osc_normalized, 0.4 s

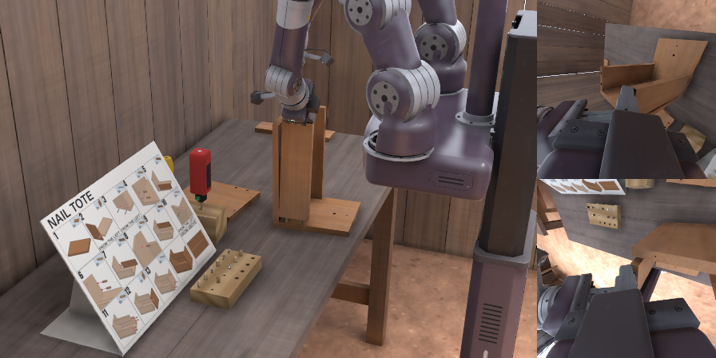R 377 -92 1065, -12 49 -86, 21 -84 -51, 0. L 328 -100 1063, 0 -78 -63, 1 63 -78, 0. Base. Camera -186 1461 1663, 33 -84 -42, -93 -37 0

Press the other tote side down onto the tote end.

[0.039, 0.004, -0.003, 0.000, 0.000, 0.000, 1.00, 0.033, 0.002, -0.009, 0.000, 0.000, 0.000, 1.00, 0.000, 0.000, 0.000]
